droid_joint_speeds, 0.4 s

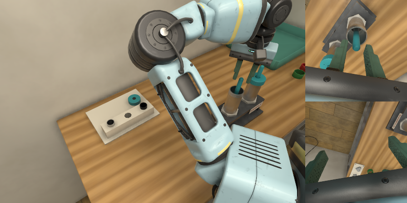R joints 169 4 -83 64 -52 115 -108, 432 7 400, 0 0 -100, 0 100 0, 110. L joints 17 133 40 112 132 -87 38, 428 294 243, 0 1 -100, 8 100 1, 30. Torso joints 271. Base. Camera -130 334 643, 62 32 -71, 42 -91 -4

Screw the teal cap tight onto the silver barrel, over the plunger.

[0.00, -0.01, 0.00, 0.00, 0.00, 0.00, 0.00, 0.00, 0.22, -0.11, -0.17, -0.17, 0.00, -0.22, 0.24, 0.36, 0.000, 0.000, 0.000, 0.000]
